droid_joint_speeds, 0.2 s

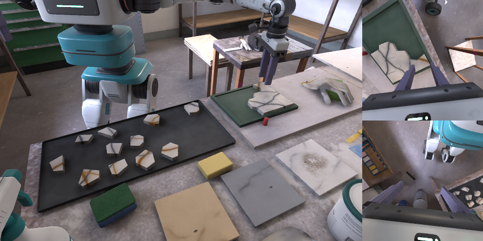R joints 132 50 -98 121 -54 97 -109, 321 -189 291, 0 0 -100, 0 100 0, 128. L joints 94 137 -95 91 -93 88 -119, 33 699 71, 0 0 -100, -96 -28 0, 52. Torso joints 308. Camera 870 540 508, -75 -17 -64, -21 98 -2

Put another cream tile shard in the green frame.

[0.00, 0.00, 0.00, 0.00, 0.00, 0.00, 0.00, 0.00, -0.10, -0.04, 0.11, 0.51, 0.06, 0.05, 0.37, 0.54, 0.000]
